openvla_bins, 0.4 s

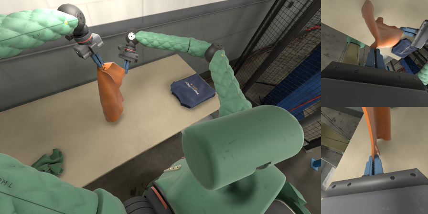R -226 -227 939, -29 91 29, -93 -34 15, 4. L -286 -204 698, 16 54 82, 57 -73 37, 4. Base. Camera 1828, 9 -56 -82

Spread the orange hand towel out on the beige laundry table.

144 103 118 148 149 145 14 116 122 129 155 123 179 0 128 128 128
